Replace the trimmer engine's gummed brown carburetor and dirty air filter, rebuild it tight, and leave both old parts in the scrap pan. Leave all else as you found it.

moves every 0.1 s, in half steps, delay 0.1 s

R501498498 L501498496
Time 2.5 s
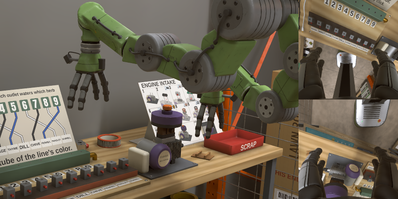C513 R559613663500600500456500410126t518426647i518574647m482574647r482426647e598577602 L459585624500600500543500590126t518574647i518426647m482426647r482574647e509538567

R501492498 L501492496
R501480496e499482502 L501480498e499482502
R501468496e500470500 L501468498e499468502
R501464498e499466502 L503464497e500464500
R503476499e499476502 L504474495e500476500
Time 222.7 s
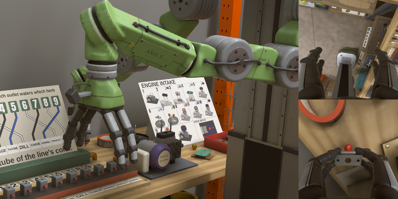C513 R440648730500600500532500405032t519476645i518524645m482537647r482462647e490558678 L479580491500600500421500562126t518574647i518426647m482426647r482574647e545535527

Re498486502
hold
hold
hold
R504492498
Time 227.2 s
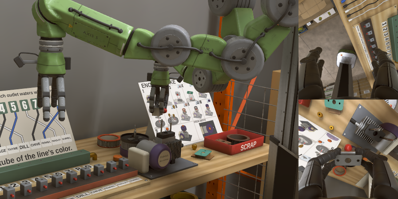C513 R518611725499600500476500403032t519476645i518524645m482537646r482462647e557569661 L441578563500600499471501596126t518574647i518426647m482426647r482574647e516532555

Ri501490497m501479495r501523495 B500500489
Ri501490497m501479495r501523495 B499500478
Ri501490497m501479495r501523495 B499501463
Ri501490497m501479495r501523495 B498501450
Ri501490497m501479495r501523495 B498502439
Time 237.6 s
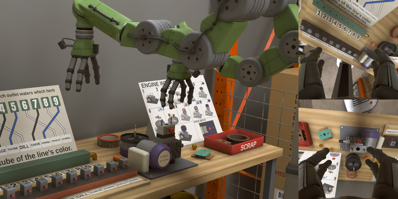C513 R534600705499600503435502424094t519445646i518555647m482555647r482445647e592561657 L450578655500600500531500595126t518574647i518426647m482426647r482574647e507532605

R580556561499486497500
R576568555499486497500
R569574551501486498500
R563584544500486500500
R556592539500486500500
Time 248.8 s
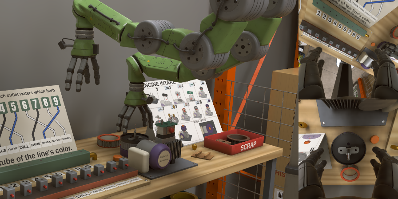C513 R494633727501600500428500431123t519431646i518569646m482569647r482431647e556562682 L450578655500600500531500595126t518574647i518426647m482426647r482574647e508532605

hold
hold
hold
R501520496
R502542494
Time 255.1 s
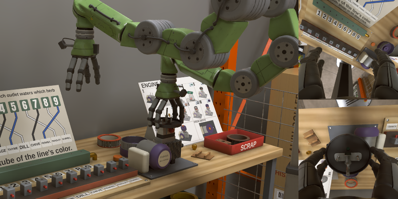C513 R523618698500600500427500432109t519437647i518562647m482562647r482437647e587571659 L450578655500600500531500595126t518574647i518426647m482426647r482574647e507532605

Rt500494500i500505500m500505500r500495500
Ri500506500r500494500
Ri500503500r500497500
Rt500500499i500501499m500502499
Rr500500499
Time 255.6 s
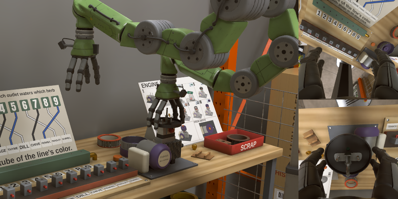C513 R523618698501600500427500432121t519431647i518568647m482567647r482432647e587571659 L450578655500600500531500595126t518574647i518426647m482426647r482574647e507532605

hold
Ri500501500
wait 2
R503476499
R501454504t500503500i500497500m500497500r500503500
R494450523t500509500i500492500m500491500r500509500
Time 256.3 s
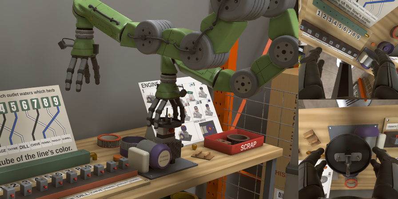C513 R523615698500600500427500432121t519432646i518569647m482568646r482432646e587569659 L450578655500600500531500595126t518574647i518426647m482426647r482574647e507532605

R488462545t500512500i500488500m500488500r500513500
R484476562i500489500m500488500r500512500
R486486569t500506500i500489500m500488500r500512500
R491492571t500504500i500488500m500488500r500513500
R498496570t500505500i500488500m500488500r500512500
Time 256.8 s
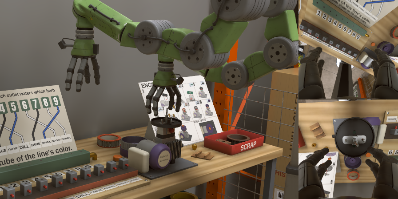C513 R519608712501600499427500432092t519445647i518553647m482551647r482449646e578564668 L450578655500600500531500595126t518574647i518426647m482426647r482574647e507532605

R504502570t500507500i500488500m500488500r500512500
R511508568t500508500i500488500m500488500r500512500
R517516564t500509500i500488500m500488500r500512500
R522522561502498501500t500509500i500488500m500488500r500512500
R531528556t500509500i500488500m500488500r500512500
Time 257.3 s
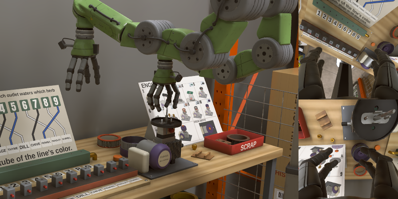C513 R521610728501600499427500432065t519455647i518536647m482535647r482465646e575563676 L450578655500600500531500595126t518574647i518426647m482426647r482574647e508532605

R537532552t500512500i500488500m500489500r500511500
R541536545t500512500i500495500m500495500r500505500
R543538539t500512500i500495500m500496500r500504500
R548542532t500505500i500498500r500501500
R549542529t500504499i500490498m500490498r500509498
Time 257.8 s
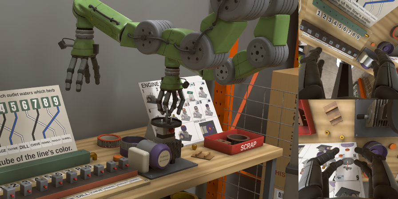C513 R531621743501600499427500431033t519474647i518523647m482522647r482478647e578566682 L450578655500600500531500595126t518574647i518426647m482426647r482574647e508532605

R552540525t500502500i500498500m500499500r500501500
R553540524t500503499i500497499m500497499r500503499
R555540520t500509498i500490497m500490497r500510497
R554544515t500503501i500502501m500502501r500498501
R551548512t500504499i500495498m500495498r500505498
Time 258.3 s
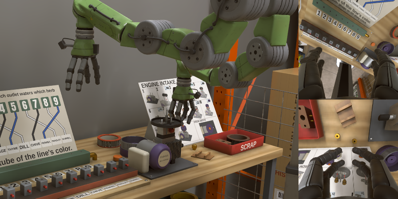C513 R544632750500600500427500431017t519481645i518514645m482513645r482487645e583569683 L450578655500600500531500595126t518574647i518426647m482426647r482574647e507532605

R548550509t500498501i500507502m500507502r500493502
R536550507
R523544502r500494502
R511528500
R505510498
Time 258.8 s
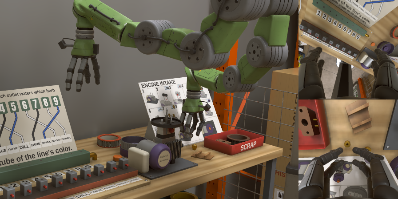C513 R553644752501600499427500431024t519480646i518520647m482519647r482481646e586572683 L450578655500600500531500595126t518574647i518426647m482426647r482574647e507532605

Rm500501500
R501498498
R501498498
hold
hold
R501518496
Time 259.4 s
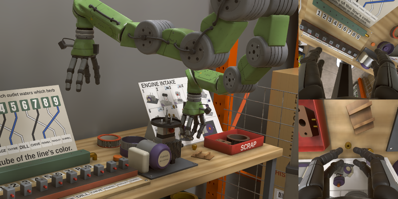C513 R553645752501600500427500431024t519480646i518520647m482520647r482480647e586572683 L450578655500600500531500595126t518574647i518426647m482426647r482574647e507532605

R501538496
R501544496
R501534498
R501520498
hold
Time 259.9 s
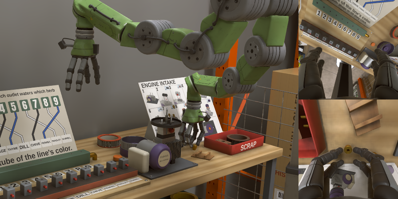C513 R553654752501600500427500431024t519480646i518520647m482520647r482480647e585573684 L450578655500600500531500595126t518574647i518426647m482426647r482574647e507532605

hold
Rt500502500i500497500m500497500r500503500
Rt500504500i500495500m500495500r500505500
Rt500504500i500495500m500495500r500505500
Rt500504500i500495500m500495500r500505500
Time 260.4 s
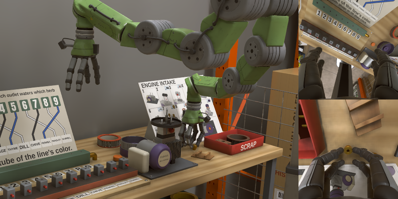C513 R553654752501600500427500431018t519483646i518517647m482517647r482484647e585573684 L450578655500600500531500595126t518574647i518426647m482426647r482574647e507532605

Rt500499500i500498499m500498500r500501500
R503498497t500504498i500491496m500493497r500507497
Rt500510496i500484493m500487494r500514494
Rt500515494i500481491m500483491r500518491
Ri500482492m500487494r500513494
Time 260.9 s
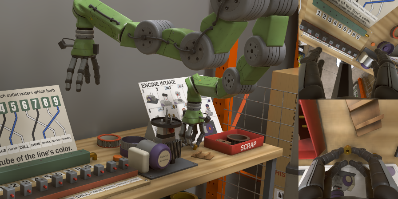C513 R554654752501600500427500431015t519484646i518514646m482507643r482494643e585574684 L450578655500600500531500595126t518574647i518426647m482426647r482574647e507532605

Ri500481492
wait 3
R498472495500498500500
R494446487500494500500
R484422469502478501500
R473412446500460500500e504488461
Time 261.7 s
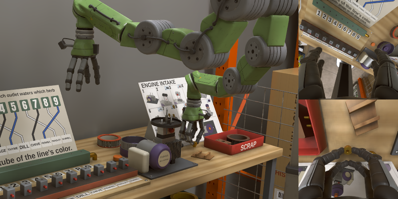C513 R553649751500600500428500430014t519484646i518514646m482506643r482494643e586573682 L450578656500600500531500595126t518574647i518426647m482426647r482574647e507532605

R464404434500438500500e502480458
R462406429498420499500e501474462
R462410429498412499500
R460412428498410499500
R459412426498410499500
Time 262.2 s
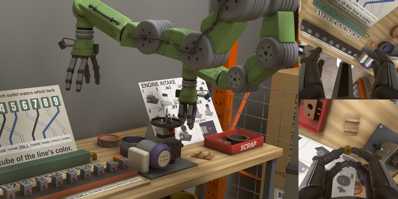C513 R545627736500600501476501403014t519484646i518514646m482506643r482494643e587569671 L450578655500600500531500595126t518574647i518426647m482426647r482574647e507532605

R460412424498410499500
R458416421498410499500
R457420419498410499500
R454424415498410499500
R453428413498410499500e491462484
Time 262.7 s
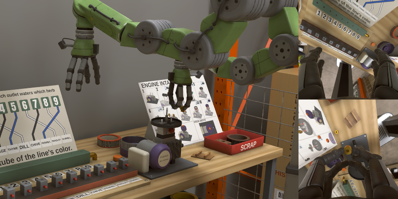C513 R533604715499600501558502418014t519484646i518514646m482506643r482494643e588558662 L450578655500600500531500595126t518574647i518426647m482426647r482574647e507532605

R451442408498410499500e488474485
R449460405498410499500e486484486
R455502413498412499500e490504486
R462540429498418499500e494516487
R478564454498438499500e501522492
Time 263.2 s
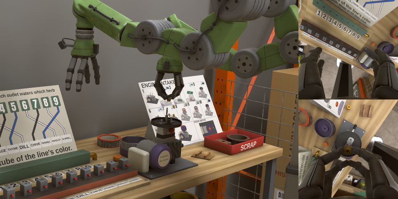C513 R522594695499600501597501475014t519484646i518514646m482506643r482494643e587555658 L450578655500600500531500595126t518574647i518426647m482426647r482574647e507532605

R490560480499460502500
R498540493499480502500
R501516496499492502500
hold
hold
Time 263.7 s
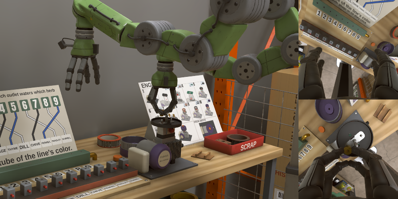C513 R519606689500600500600500508014t519484646i518514646m482506643r482494643e587559657 L450578655500600500531500595126t518574647i518426647m482426647r482574647e507533605

hold
R501500498
hold
hold
hold
R503506497
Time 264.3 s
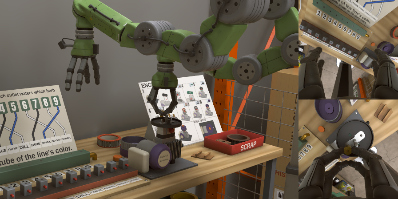C513 R519607689500600500600501508014t519484646i518514646m482506643r482494643e587559657 L450578655500600500531500595126t518574647i518426647m482426647r482574647e507533605

R503514497t500514494i500482493
R503518497
R503514497
R503514497
R503512499
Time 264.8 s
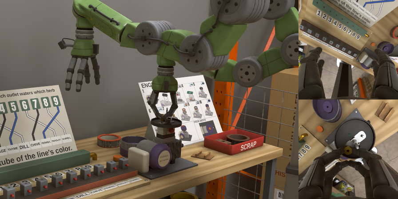C513 R519611689500600500600500508014t519485646i518515646m482506643r482494643e588561656 L450578655500600500531500595126t518574647i518426647m482426647r482574647e507533605

hold
hold
hold
R498498499500524500500
R494498500500548500500
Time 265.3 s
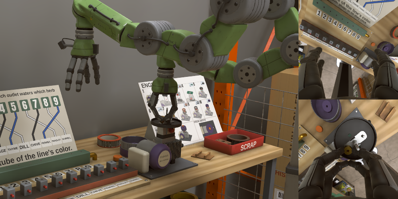C513 R519612689500600500600500507014t519485646i518515646m482506643r482494643e588562656 L450578655500600500531500595126t518574647i518426647m482426647r482574647e507533605

R491498501500562500500
R491498501502568501500
R488498504502588501500
R487498508500610500500
R489498513500622500500
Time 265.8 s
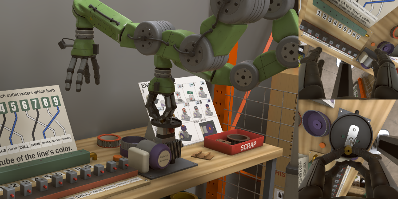C513 R516612690500600500577500436014t518485646i518515647m482506643r482494643e584566658 L450578655500600500531500595126t518574647i518426647m482426647r482574647e507533605

R491498514500626500500t500510496i500485494m500493497r500508497
R496498518500626500500t500503499i500495498m500497499r500503499
R500498517500618500500t500499500i500501500m500501500r500499500
R501498509500576500500t500499500i500501500m500501500r500499500
R502498501500524500500t500498500i500501500m500502500r500498500
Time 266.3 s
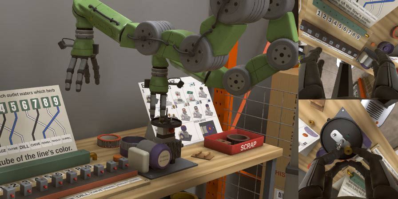C513 R514612694500600500489500401018t518483646i518517647m482507643r482493643e581570660 L450578655500600500531500595126t518574647i518426647m482426647r482574647e507533605

R502498490500456500500t500498500i500502500m500502500r500498500
R504500482500404500500
R507500479500378500500m500502500r500498500
R511500481500374500500m500506502r500493502
R514498484500374500500m500507502r500492502
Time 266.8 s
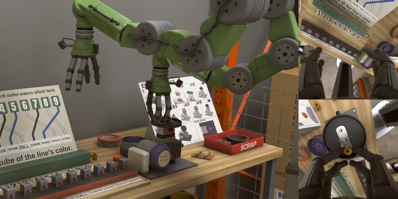C513 R515612691500600500560500420022t518481646i518519647m482511644r482490644e583567659 L450578655500600500531500595126t518574647i518426647m482426647r482574647e507533605

R516498486500374500500t500502501i500496500m500503503r500497503
R518498492500374500500t500504501i500494500m500500502r500501502
R519498494499382502500t500504500m500498501
R514498497499424502500t500503499i500495498m500498499r500502499
R505500498500478500500t500507497i500488495m500491496r500509496
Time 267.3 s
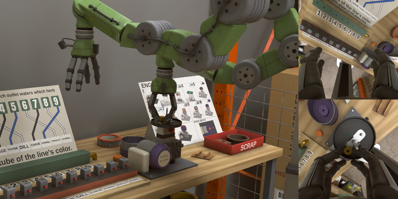C513 R519612689500600500600500502017t518483647i518516648m482514646r482487647e587563657 L450578655500600500531500595126t518574647i518426647m482426647r482574647e507533605

R494500500500544500500t500512494i500482491m500485492r500515492
R485498501500594500500t500514494i500480491m500485493r500515493e483506507
R483498505500622500500t500514494i500479491m500488495r500512495
R484498509502626501500m500489496
R487496512502626501500i500480491
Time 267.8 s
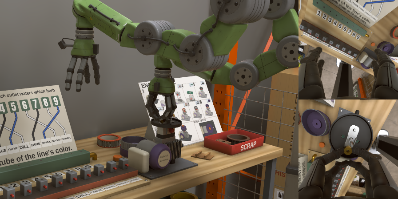C513 R516612690500600500577500436014t518485646i518515646m482506643r482494643e584565658 L450578655500600500531500595126t518574647i518426647m482426647r482574647e507533605

R491496514500626500500t500510496i500484494m500492496r500508496
R494498517500626500500t500503499i500494498m500497499r500503499
R498498516500618500500t500499500i500501500m500501500r500499500
R501498509500576500500t500499500m500501500r500499500
R502498501500522500500t500498500i500501500m500502500r500498500
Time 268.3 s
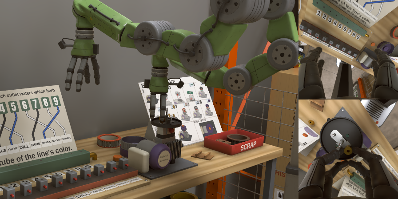C513 R514612694500600500489500401018t518483646i518517647m482507644r482493644e581569660 L450578655500600500531500595126t518574647i518426647m482426647r482574647e507533605

R503498491500456500500t500498500i500502500m500502500r500498500
R504498484500406500500t500497500m500502500r500498500
R508500479500380500500t500499500
R509500480500374500500m500506501r500494501
R514500484500374500500r500494501
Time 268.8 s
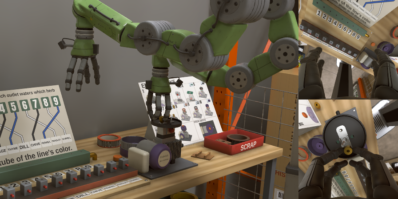C513 R515612691500600500560500420022t518481646i518519647m482510644r482490644e583566659 L450578655500600500531500595126t518574647i518426647m482426647r482574647e507533605

R516498486500374500500t500502500i500496500m500503503r500498503
R519498490502374501500t500505500i500494500m500500502
R519498494500382500500
R514498497500424500500t500501500i500497499m500499500r500501500
R505500498500478500500t500505498i500490496m500493498r500508497
